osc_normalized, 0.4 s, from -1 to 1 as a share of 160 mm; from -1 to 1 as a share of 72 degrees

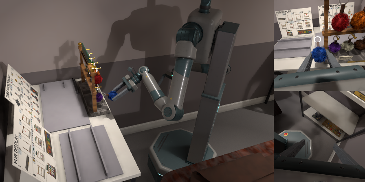R 260 -65 742, 24 54 -80, 96 -22 14, 128. L 446 439 932, 55 64 -54, 77 -63 4, 55. Base. Camera -236 1556 1828, 35 -76 -54, -90 -44 5

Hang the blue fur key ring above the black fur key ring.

[0.000, -0.002, 0.000, 0.000, 0.000, 0.000, -1.00, 0.313, -0.593, 0.111, 0.189, -0.142, -0.002, 0.30, 0.000, 0.000, 0.000]
